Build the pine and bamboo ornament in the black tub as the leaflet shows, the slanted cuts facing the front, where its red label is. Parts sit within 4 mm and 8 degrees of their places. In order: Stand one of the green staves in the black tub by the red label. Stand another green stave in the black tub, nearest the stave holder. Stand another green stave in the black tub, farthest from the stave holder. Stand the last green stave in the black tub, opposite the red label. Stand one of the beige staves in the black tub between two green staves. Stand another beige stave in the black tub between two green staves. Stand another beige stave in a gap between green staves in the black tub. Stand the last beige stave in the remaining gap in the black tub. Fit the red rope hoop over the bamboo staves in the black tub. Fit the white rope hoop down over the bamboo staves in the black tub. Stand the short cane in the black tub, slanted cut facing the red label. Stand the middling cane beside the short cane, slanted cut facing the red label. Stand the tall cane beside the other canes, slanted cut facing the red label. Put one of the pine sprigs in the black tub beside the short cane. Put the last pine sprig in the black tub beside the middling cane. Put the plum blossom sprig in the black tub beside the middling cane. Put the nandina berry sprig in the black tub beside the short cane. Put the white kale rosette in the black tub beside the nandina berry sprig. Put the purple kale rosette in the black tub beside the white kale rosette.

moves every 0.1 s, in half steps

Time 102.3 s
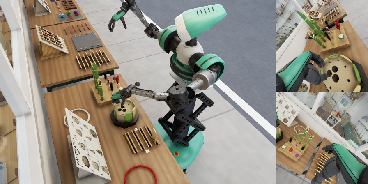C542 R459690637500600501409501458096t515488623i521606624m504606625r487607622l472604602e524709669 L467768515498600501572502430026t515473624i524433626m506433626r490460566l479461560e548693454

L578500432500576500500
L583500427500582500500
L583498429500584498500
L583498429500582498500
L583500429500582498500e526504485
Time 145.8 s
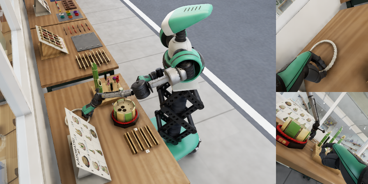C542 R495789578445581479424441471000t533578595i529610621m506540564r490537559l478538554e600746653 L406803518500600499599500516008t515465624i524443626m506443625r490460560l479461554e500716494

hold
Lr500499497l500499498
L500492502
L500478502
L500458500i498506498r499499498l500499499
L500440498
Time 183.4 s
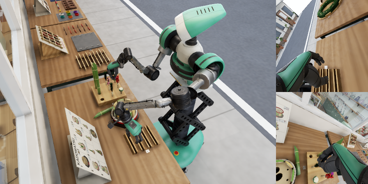C542 R454736549499600501402499519000t515541624i524550626m506550625r490541560l479540555e522751580 L489765442498599514420490560045t514483624i524422626m507423625r490460566l478460559e551693453

hold
B502494494
B505482483
B508468471
R490504513498500498500 B511456460
B513446451
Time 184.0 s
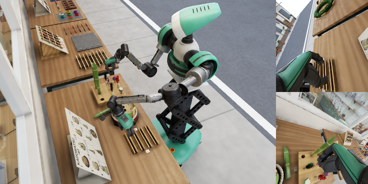C542 R447736567499600502403499526000t515541624i524550626m506550625r490541560l479540555e516750595 L474765457499599515425490565045t514483624i524422626m507423625r490460566l478460559e536693466

B514440445
B514437442
B513438443
B513443447
B511452455
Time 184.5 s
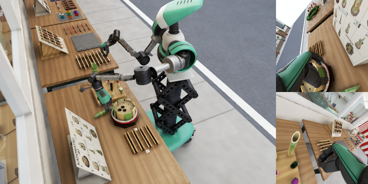C542 R432737622500600501410500544000t515541624i524550626m506550625r490541560l479540555e506750634 L438765509502599514439491579045t514483624i524422626m507423625r490460566l478460559e501693504

B509462465
B506476477
B504490490
hold
hold
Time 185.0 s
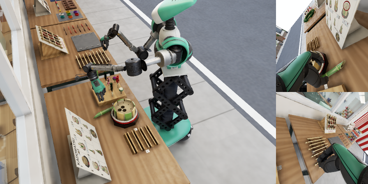C542 R430736642500600501414500551000t515541624i524550626m506550625r490541560l479540555e505750648 L428765529503599513445491583045t514483624i524422626m507423625r490460566l478460559e490693519

hold
hold
hold
R500500500
hold
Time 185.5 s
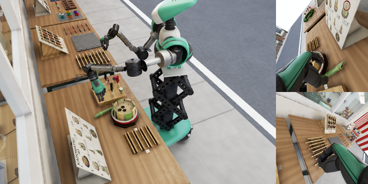C542 R430736642500600501414499551000t515542624i524550626m506550625r490541560l479540555e505750648 L428765529503599514445490583045t514483624i524422626m507423625r490460566l478460559e490693519

hold
hold
L500502502
L502520500
L506542497
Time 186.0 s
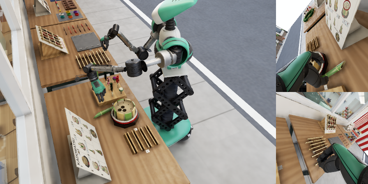C542 R430736641500600501414499551000t515541624i524550626m506550625r490541560l479540555e505750648 L428767528503599514445490583045t514483624i524422626m507423625r490460566l478460559e490694519

L509570493498500500500
L509588491498500502500
L509590493498500502500
L506578497
L502558500
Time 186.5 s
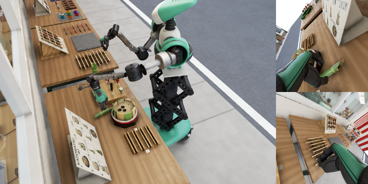C542 R430736641500600501414499551000t515541624i524550626m506550625r490541560l479540555e505750648 L430787526503599512445491583045t514483624i524422626m507423625r490460566l478460559e490704521

L502538500
L500518500
hold
L500500500
hold
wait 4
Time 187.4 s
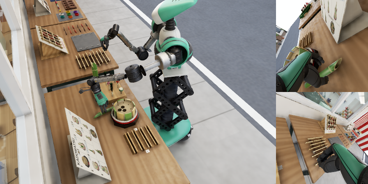C542 R430736641500600501414499551000t515541624i524550626m506550625r490541560l479540555e505750648 L430792526503599512445491583045t514483624i524422626m507423625r490460566l478460559e490707523

L500514500498500500500e497502512
L500530500
L500538500498502500500
L502536500
L500530500
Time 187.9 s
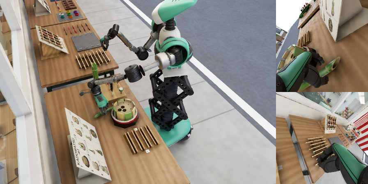C542 R430736641500600501414499551000t515541624i524550626m506550625r490541560l479540555e505750648 L430798526503599511446492584045t514483624i524422626m507423625r490460566l478460559e489711527

L502526500
L500514500
hold
hold
hold
Lt501494500i500506500m500505500
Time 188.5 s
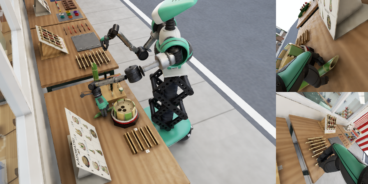C542 R430736641500600501414499551000t515542624i524550626m506550625r490541560l479540555e505750648 L430802526503599511446492584045t514483624i524422626m507423625r490460566l478460559e489713529

hold
Li500506500m500505500
Lt500496500i500506500m500505500
Li500506500m500505500
Lt500497500i500506500m500505500
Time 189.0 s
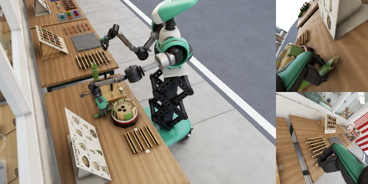C542 R430736641500600501414499551000t515541624i524550626m506550625r490541560l479540555e505750648 L430802526503599511446492584029t515476624i524432626m507431625r490460566l478460559e489713529

Lt500497500i500506500m500505500
Lt500496500i500506500m500505500
Lt500501500i500501499m500505500
Lt500496499i499504499m500502499
Lt501487497i499507498m499504498r500499498l501500498
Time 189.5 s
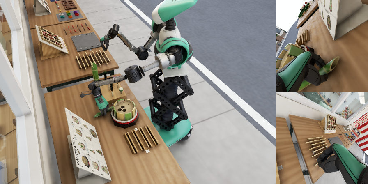C542 R430736641500600501414499551000t515541624i524550626m506550625r490541560l479540555e505750648 L430802526503599511446492584024t515476625i524437625m507437626r490460566l478460559e489713529

Lt502478494i498510497m499507496r500500497
Lt502477493i498511496m499509496r500500497l501499497
Li498512496m500510496r500500497
Lr500500497l501500498
Lr500500497l500500498
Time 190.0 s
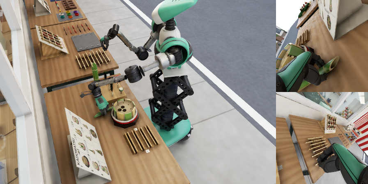C542 R430736641500600501414499551000t515541624i524550626m506550625r490541560l479540555e505750648 L430802526503599511446492584021t515473624i524438626m507437625r490460561l479460556e489713529

Ll500500498
L500492500r500499497l500500498
L500478500
L500458500r500499498l500499498
L502438500
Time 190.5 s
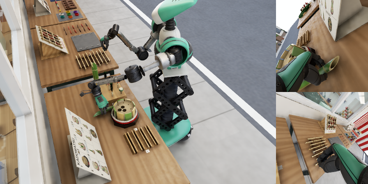C542 R430736641500600501414499551000t515542624i524550626m506550625r490541560l479540555e505750648 L430798526503599511446492584021t515473624i524438626m507437625r490459558l478459553e489711527

L500422500
L500416500r500499499l500499499e506446468
L502414498
L502412498
L502414500r499498499
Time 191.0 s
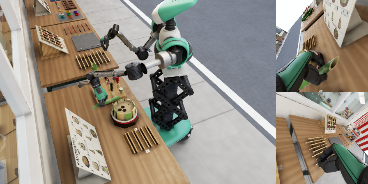C542 R430736641500600501414499551000t515541624i524550626m506550625r490541560l479540555e505750648 L430777526502599511446492584021t515473624i524438626m507437625r490458556l478458551e491698518

L500420500
L500434500
L500454500
L502474502
hold
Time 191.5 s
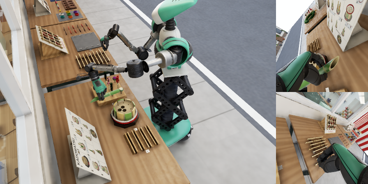C542 R430736641500600501414499551000t515541624i524550626m506550625r490541560l479540555e505750648 L430763526503599511446492584021t515473624i524438626m507437625r489457556l478458551e492692515

L500498500
hold
hold
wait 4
R498498504500502502500
R495498509501508506500
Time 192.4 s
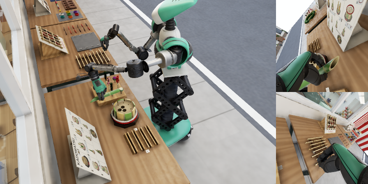C542 R430736641499600501414499551000t515541624i524550626m506550625r490541560l479540555e505750648 L430763526503599511446492584021t515473624i524438626m507437625r489457556l478458551e492692515

R490496515501514510500e500504514
R486494521502518516500e500504522
R481490526501522522500e501506528
R478488532503526527500e503506530
R474484537502528532500e502506536
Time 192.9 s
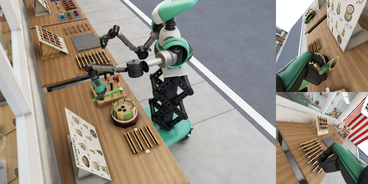C542 R426735646486599503423487563000t515541624i524550626m506550625r490541560l479540555e505752653 L430763526503599511446492584021t515473624i524438626m507437625r489457556l478458551e492692515

R471480541502530538500e503508543
R471474543501530544500e505508547
R471468543502530551500e506506551
R473462543502528555500e508502557
R475456539501524561500e509502561
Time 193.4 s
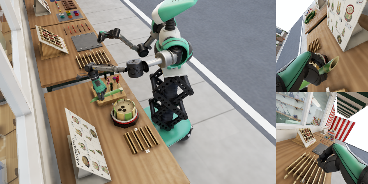C542 R416727658448584514456459580000t515541624i524550626m506550625r490541560l479540555e506753666 L430763526503599511446492584021t515473624i524438626m507437625r489457556l478458551e492692515

R478450536500518566500e513500566
R481448526498510568500e514498568
R486446519498502570500e516492570
R491446507498492572500e518490572
R493442493498478572500e521486577 Lt503479494
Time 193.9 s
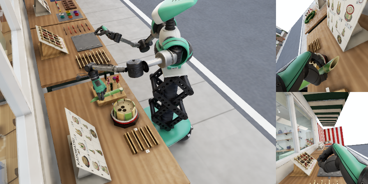C542 R410712664410540518492444583000t515541623i524550626m506550625r490541560l479540555e510752683 L430763526503599511446492584021t515473624i524438626m507437625r489457556l478458551e492692515

R489438475502460567500e522482573
R485436456512446554500e521480565
R486444442518438540500e520480557
R496454433521434531500e518478552
R505470438524436521500e520476553
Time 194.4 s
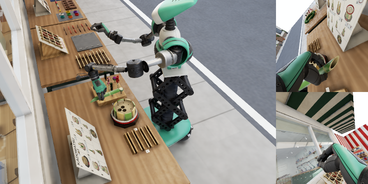C542 R407696651403499474482432571000t515541623i524550626m506550625r490541560l479540555e514747699 L430762526503599511446492584021t515473624i524438626m507437625r489457556l478458551e492692515

R507484457535444512500e522472555
R502496482545454507500e524468557
R502506504552462504500e524462555
R505514513554466500500e526460553
R512518515555468498500e525460549
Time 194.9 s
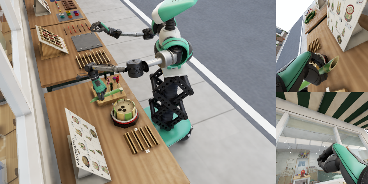C542 R408697644421513440464411528000t515541623i524550626m506550625r490541560l479540555e520738713 L430762526503599511446492584021t515473624i524438626m507437625r489457556l478458551e492692515

R518524518553470494500
R522530523549472492500
R525530525548472489500
R529532527546474487500
R531530532544476487500
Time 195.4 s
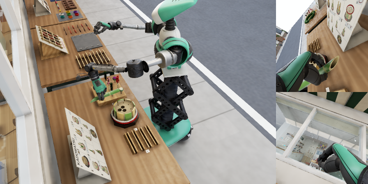C542 R415706650440547435456413479000t515541623i524550626m506550625r490541560l479540555e525728723 L430763526503599511446492584021t515473624i524438626m507437625r489457556l478458551e492692515

R533528532540478486500
R535524532536480486500e512462521
R532522534534482486500e510468517
R531520532530484487500e508470515
R527516529525488489500e507472513
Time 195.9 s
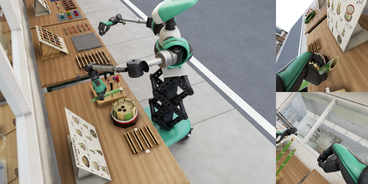C542 R424713659457572445453430446000t515541623i524550626m506550625r490541560l479540555e528719728 L430763526503599511446492584021t515473624i524438626m507437625r489457556l478458551e492692515

R523512525521490490500e505476511
R520508522517492492500e505480509
R516506516513494493500e503484506
R511502511509496495500e502488504
R506500505504498496500e500494502
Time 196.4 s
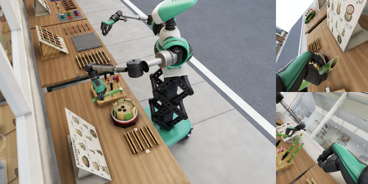C542 R429716664466581453452442434000t515541623i524550626m506550625r490541560l479540555e530714730 L430762526503599511446492584021t515473624i524438626m507437625r489457556l478458551e492692515

Re498500500
hold
hold
B499500503
B497500512
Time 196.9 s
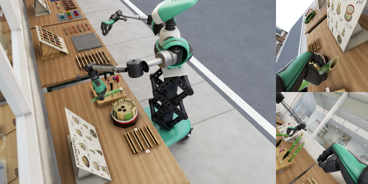C542 R429716664467582453452443433000t515541623i524550626m506550625r490541560l479540555e530714730 L430763526503599511446492584021t515473624i524438626m507437625r489457556l478458551e492692515

R502500500 B494501526
B490501541
B486501554
B483501564
B482502572
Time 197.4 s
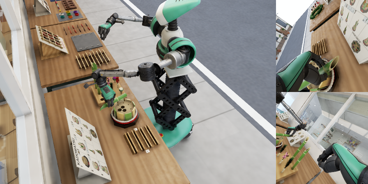C542 R427716643474582449463443427000t515541623i524550626m506550625r490541560l479540555e517714724 L450763507501599511433492574021t515473624i524438626m507437625r489457556l478458551e513692506

L502498500 B481501576
B480501577
B481501574
B482502569
B485501560
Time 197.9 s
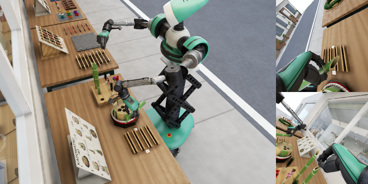C542 R432716611487582444482443420000t515541623i524550626m506550625r490541560l479540555e497714710 L486762485498599511418492556021t515473624i524438626m507437625r489457556l478458551e551692498

B488501549
B491501535
Lt503478493i499511497 B495501520
hold
hold
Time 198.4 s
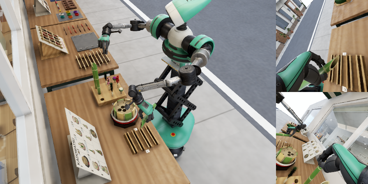C542 R437716595495582443493443418000t515541623i524550626m506550625r490541560l479540555e490714703 L508762476496599511411492545021t515473624i525438626m507437625r489457556l478458551e567692498

hold
hold
hold
R506504497502502500500 L497492506499506506500
R509510491504502498500 L492486513498512514500
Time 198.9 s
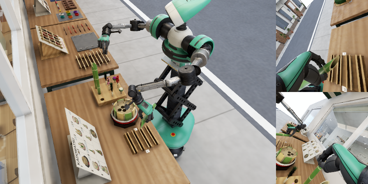C542 R437716595495582443492443418000t515541623i524550626m506550625r490541560l479540555e491714703 L508762476497599511411492545021t516473624i525438626m507437625r489457556l478458551e567692498

R512514483506504499500 L486474521497520524500
R514516479508504499500 L481468528496526532500
R521524474510506497500 L478462534496532538500
R523528470513508495500 L476460535495534540500
R528532467515508496500 L474460535497534540500
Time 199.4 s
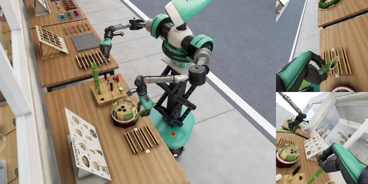C542 R441722589494587451487450414000t515541623i524550626m506550625r490541560l479540555e489711702 L501754484471595511431471566021t516473624i525438626m507437625r489457556l478458551e581687492

R528534465517508496500 L474462535497534540500
R528534465517510496500 L474464535495534542500
R528534465515510496500 L474466535495534542500e557494490
R528534465514510498500 L474468535497534542500
R528534465514510498500 L474468535497534540500
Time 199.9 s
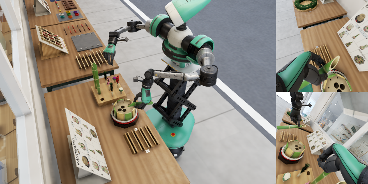C542 R449732581494593463478463410000t515541623i524550626m506550625r490541560l479540555e485714697 L493745493443580521468455583021t516473624i525438626m507437625r489457556l478458551e595686489

R528534463517508496500 L474474533495534540500
R528536463517508496500 L472476531495534542500
R528536463517510496500 L472480531495536542500
R528534465514510498500 L472482533495536542500
R530534465515508496500 L470484533495534542500
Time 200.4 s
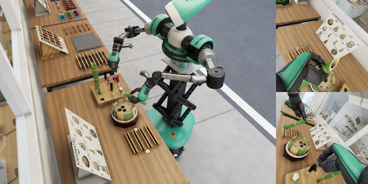C542 R456741572495597477470477408000t515541623i524550626m506550625r490541560l479540555e481722685 L485738503428557539512455588021t516473624i525438626m507437625r489457556l478458551e605691489

R530534463515508496500 L470486533497534542500
R528534463517510496500 L470488531497534542500
R528534465516510498500 L469490529495534542500
R526534465514508498500 L468494531495534540500
R526534467512508497500 L468494533495534540500
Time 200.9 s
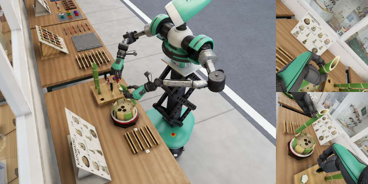C542 R463750563497600491462491408000t515541623i524550626m506550625r490541560l479540555e478728671 L477734512427533560553470580021t516473624i525438626m507437625r489457556l478458551e607697489

R521528472512506497500 L466494530495534542500
R519524476510506497500 L466496530495534542500
R514516481508504497500 L469506527498530536500
R512514487506504499500 L475516521499524530500
R507508491 L485526512500514520500
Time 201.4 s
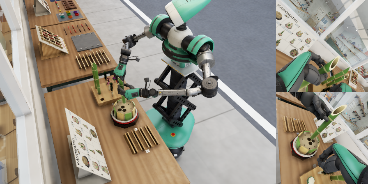C542 R468756557500600499457499410000t515541623i524550626m506550625r490541560l479540555e478731661 L470733521440513579579495561021t516473624i525437626m507437625r489457556l478458551e600710491

R507506493502502500500 L493530505
R504502496 L500520500
hold
hold
hold
hold
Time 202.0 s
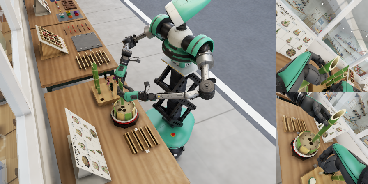C542 R469757556499600500457500410000t515541623i524550626m506550625r490541560l479540555e478732660 L469737521441511580580498560021t516473624i525437626m507437625r489457556l478458551e598715492

Lt504479493i497512496m499511495
hold
hold
L502516498502498502500
L504532496504498502500
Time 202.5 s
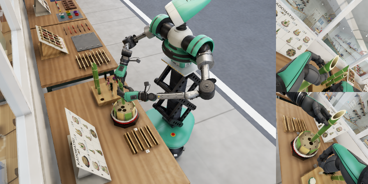C542 R469757557499600500457500410000t515541623i524550626m506550625r490541560l479540555e478732660 L469738521441510580580498560021t517473624i524437626m507437625r489457556l478458551e599716493

L504538496
R500500500 L500528498502498500500
L500518500
Lt501479494m499509496
hold
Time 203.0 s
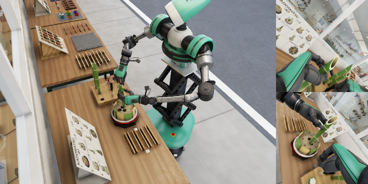C542 R469757556499600500457500410000t515541623i524550626m506550625r490541560l479540555e478732660 L469745521440509579579497561021t517473624i524437626m507437625r489457556l478458551e599721494

hold
L500506502497500506500e501522510
L500514502497500510500
L502520500497500508500
L502518498500500504500
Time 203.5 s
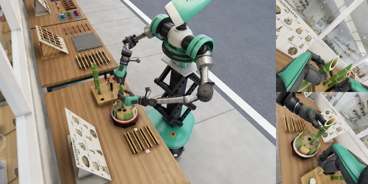C542 R469757557499600500457500410000t515541623i524550626m506550625r490541560l479540555e478732660 L469747521439508579579501561021t516473624i524437626m506437625r489457556l478458551e599725497

L500522500
L500528500
L500534500
L500534502
L500536502
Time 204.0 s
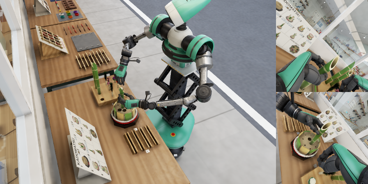C542 R469757557499600500457500410000t515541623i524550626m506550625r490541560l479540555e478732660 L469755521439507579580502561021t516473624i524437626m506437625r489457556l478458551e598729499

L502536500
L502530500
L500524500
L500514500
hold
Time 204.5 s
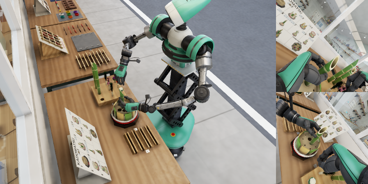C542 R469757557499600500457500410000t515541623i524550626m506550625r490541560l479540555e478732660 L469761521439507579580502561021t516473624i524437626m506437625r489457556l478458551e596732501

Lt500479493
hold
Lt500484495i498509497m500507497
Lt500495499i499503499m500502499
Lt500501500i500499500m500499500
Lt500501500i500499500
Lt500502500i500498500m500498500
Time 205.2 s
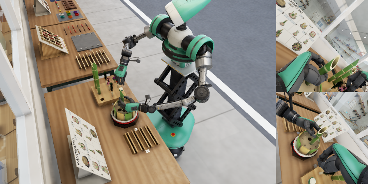C542 R469757557499600500457500410000t515541623i524550626m506550625r490541560l479540555e478732660 L470762521439507579580502561025t517475624i524435626m507435625r489457556l478458551e596733501

Lt500502500i500498500m500498500
Lt500505500i500494500m500494500r500501501l500501501
Lt499504500i500493499m500494500r500501502l501502504
Lt499502500m500495500r500502506l500501503
Lt499500500r500501504l501502505
Lr501503504l500500503
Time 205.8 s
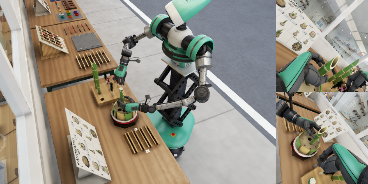C542 R469757557499600500457500410000t515541623i524550626m506550625r490541560l479540555e478732660 L470762521439507579580502561037t516479624i524428625m507428625r490459561l478460555e596733501

Lr500501505
Ll501500502
Lr500499503l501500501
Ll500500501
R500498502 L502498498l500501501
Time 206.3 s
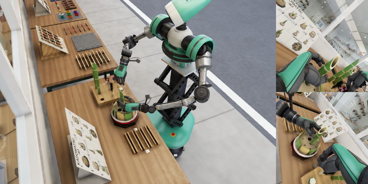C542 R469757557499600500457500410000t515541623i524550626m506550625r490541560l479540555e478732660 L470762521439507579580502561037t516479624i524427625m507428625r490460566l478460558e596732501

R493494507500502498500t500496501i500504501m500505501r500500501l500500501 L510494485
R485486512500506498500t500485501i502516501m501517501r500499503l501499503 L522490468
R476478519500510500500t500478501i501520501m500522501r500498504l500499504 L534486451498500500500l501500501
R469472527502512500500t500482500i500519499m500518500 L541482440496496496500
R460466534502516500500i499512499r500500502 L540478434490478483500
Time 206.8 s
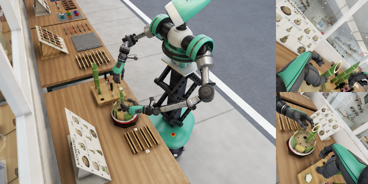C542 R463752561500600501450501413037t515521625i524572626m506573626r490539565l478539559e477730662 L477759510437510577578501563037t516479624i524427625m507428625r490460566l479461560e602727498

R453462539500518500500 L534476433483460470500
R453460541500520500500r500501501 L529478443478450461500
R451460543500518500500 L524480450472448459500
R451460541500518500500 L518478446465454456500e519484496
R449458541500520500500 L517476438457466455500
